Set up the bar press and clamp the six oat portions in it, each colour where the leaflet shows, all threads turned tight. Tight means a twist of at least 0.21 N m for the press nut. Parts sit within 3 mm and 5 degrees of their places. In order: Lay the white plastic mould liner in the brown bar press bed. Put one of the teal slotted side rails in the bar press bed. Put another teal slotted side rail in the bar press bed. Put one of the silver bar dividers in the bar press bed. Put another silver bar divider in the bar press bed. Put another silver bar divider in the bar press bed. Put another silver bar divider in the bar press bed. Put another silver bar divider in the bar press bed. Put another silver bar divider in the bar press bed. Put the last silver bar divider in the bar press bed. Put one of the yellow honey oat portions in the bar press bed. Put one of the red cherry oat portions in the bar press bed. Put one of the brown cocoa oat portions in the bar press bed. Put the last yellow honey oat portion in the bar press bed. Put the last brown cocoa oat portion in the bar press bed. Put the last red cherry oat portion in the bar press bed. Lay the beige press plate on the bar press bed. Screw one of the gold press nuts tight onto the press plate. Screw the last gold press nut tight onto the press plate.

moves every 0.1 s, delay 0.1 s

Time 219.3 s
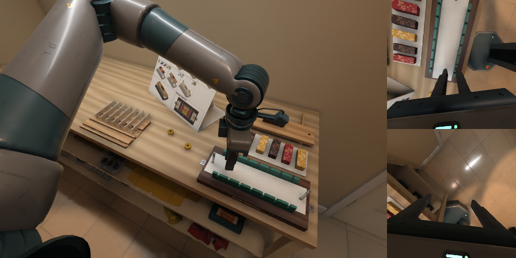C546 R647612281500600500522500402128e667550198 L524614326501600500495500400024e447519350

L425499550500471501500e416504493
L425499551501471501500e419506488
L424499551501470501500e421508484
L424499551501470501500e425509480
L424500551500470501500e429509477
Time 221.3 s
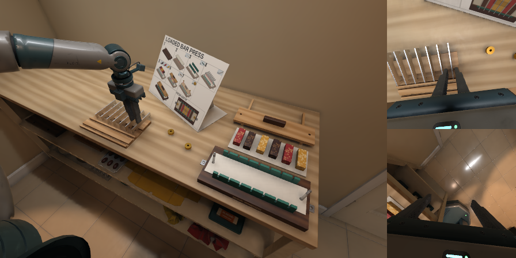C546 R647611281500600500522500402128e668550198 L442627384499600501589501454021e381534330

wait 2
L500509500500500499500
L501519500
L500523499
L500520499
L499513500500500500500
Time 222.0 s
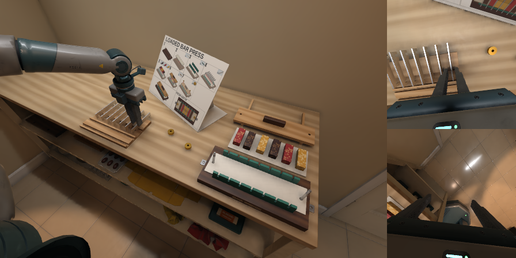C546 R647611281500600500522500402128e668550198 L442633384500600500589500454021e381537331

hold
hold
L500500499
L500499499500500500479
hold
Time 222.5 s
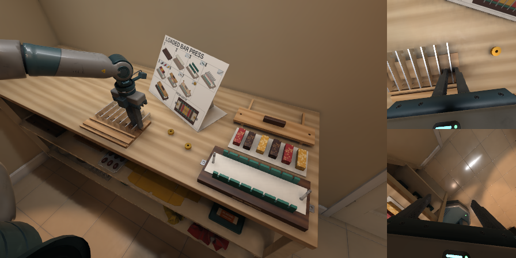C546 R647611281500600500522500402128e668550198 L442635384500600500589500454019e382538332

hold
hold
hold
hold
L500484499
L503469497
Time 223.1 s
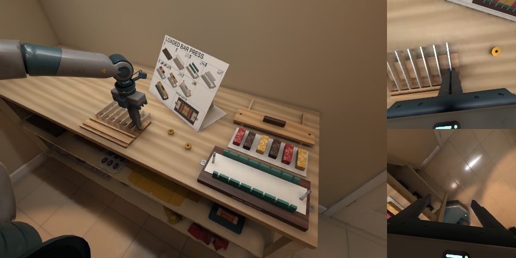C546 R647611281500600500522500402128e668550198 L442633384500600500589500454003e382538332

L515455489e503479498
L531451479e510474502
L549459467e520474509
L562472459e530478516
L569484454e539481521
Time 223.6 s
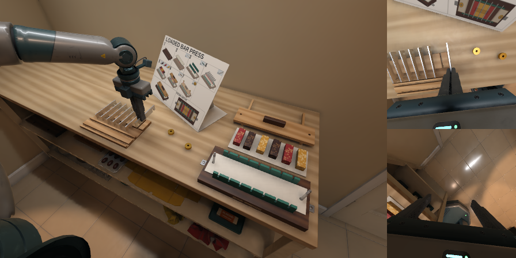C546 R647612281500600500522500402128e668550199 L458618374499600501589501454003e385529333

L573490452e546482524
L574491452e551482524
L574491451e557483524
L574491451e562483523
L574491451e567484521
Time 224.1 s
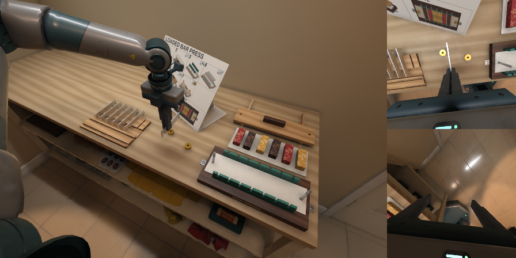C546 R647612281500600500522500402128e667550198 L485615357499600501589501454003e406521342

L574491451e572483518
L574492451
L573492451
L573492451
L573492451e583490502
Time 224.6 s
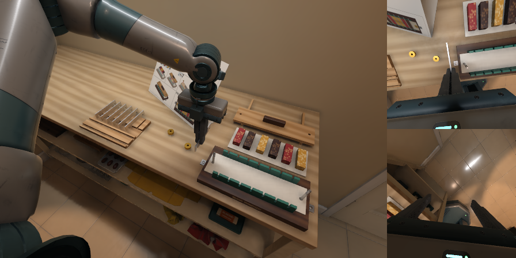C546 R647612281500600500522500402128e667550198 L514612338499600500589501454003e436515348

L574491451e584491497
L574491451e584491491
L573491451e583493486
L573491451
L572492452
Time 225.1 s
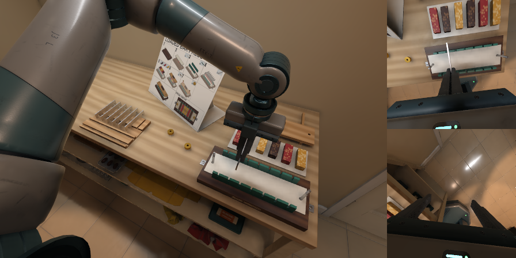C546 R647612281500600500522500402128e667550199 L547608318499600500589501454003e469511344

L566493455
L559497460
L550504466
L541513472
L531525479
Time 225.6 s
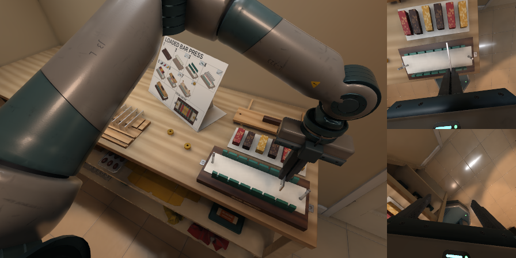C546 R647612281500600500522500402128e667550199 L568610304499600500589501454003e494513335

L522533485
L512533491
L505528495
L501518497
hold
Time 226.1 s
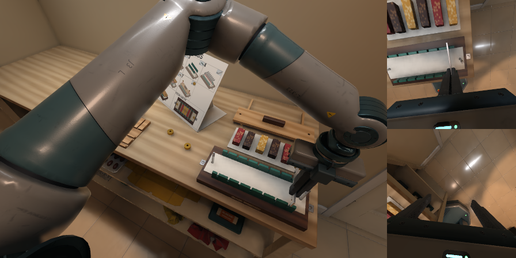C546 R647612281500600500522500402128e667550199 L573621301499600500589500454003e502520334

hold
hold
hold
L500500500
L500501500
hold
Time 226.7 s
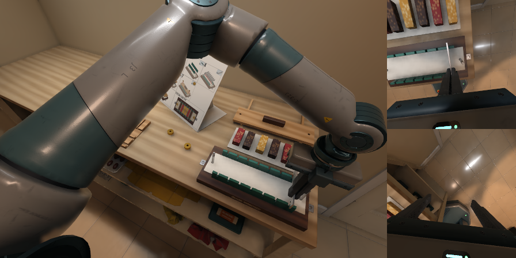C546 R647612281500600500522500402128e667550199 L573622301500600500589500454003e502521334

L499502500
L499504500501501499500
L499507499
L499513499
L499519499500500500500
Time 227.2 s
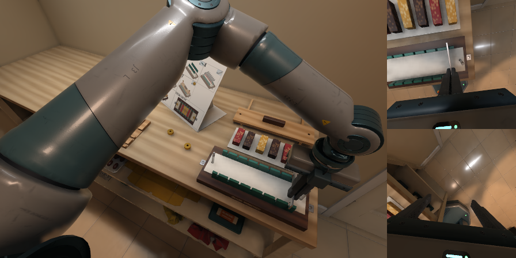C546 R647612281500600500522500402128e667550199 L574624301500600501589500454003e503522334

L498518500
L498514500
hold
L499503499
hold
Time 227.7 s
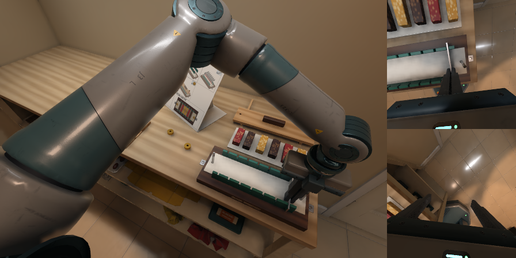C546 R647612281500600500522500402128e667550199 L573630301500600500589500454003e504526334

hold
L499500499500500500517
hold
hold
hold
L498491499
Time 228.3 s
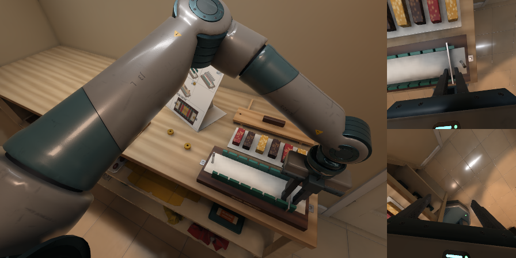C546 R647612281500600500522500402128e667550199 L573630301500600500589500454020e504526334

L497476500
L488463506
L472455516e466469509
L453461528
L439474537
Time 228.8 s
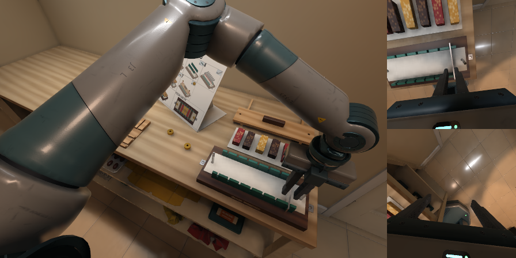C546 R647612281499600500522500402128e667550199 L569619304500600501589500454020e494517337

L429487542
L425495545
L424498545
L423499546e419499517
L423499545
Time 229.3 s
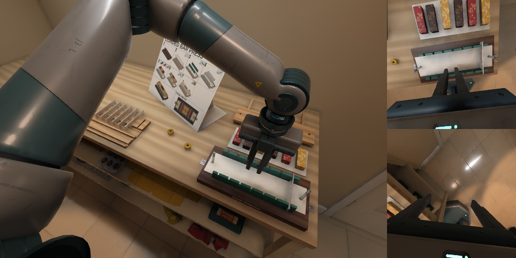C546 R647611281500600500522500402128e667550199 L542614321501600500589500454020e464513346

L422499546
L423499546
L422500546e417508497
L423499546e419508492
L422499545e422509487
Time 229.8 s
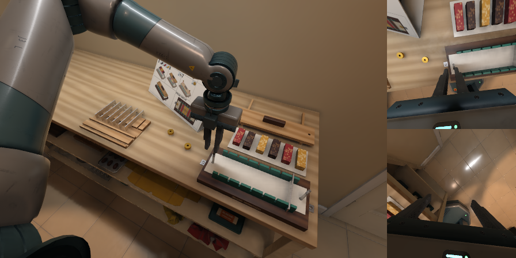C546 R647612281500600500522500402128e667550198 L512614340501600500589500454020e429516347

L423499545e425512484
L423499546e429514481
L423500546e433514478
L423500546
L422500546
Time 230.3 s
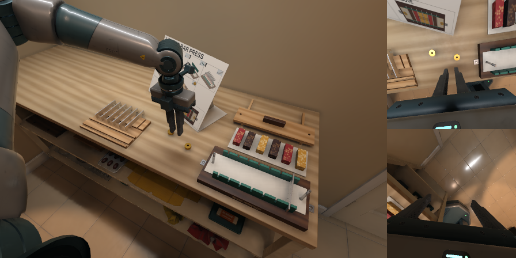C546 R647612281500600500522500402128e667550198 L479614360501600500589500454020e400521339

L422499546
L423499545e458514477
L425499545
L430502541
L439506537
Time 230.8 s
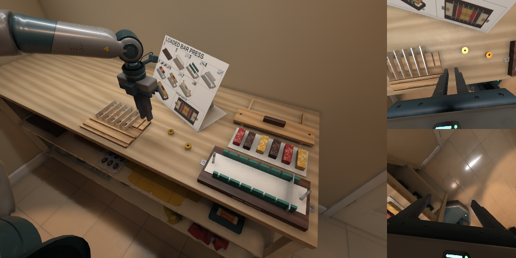C546 R647612281500600500522500402128e668550198 L450614379501600500589499454020e382527330

L450515529
L462526523
L474532515e496523502
L485531508e499521504
L493523503e501515504
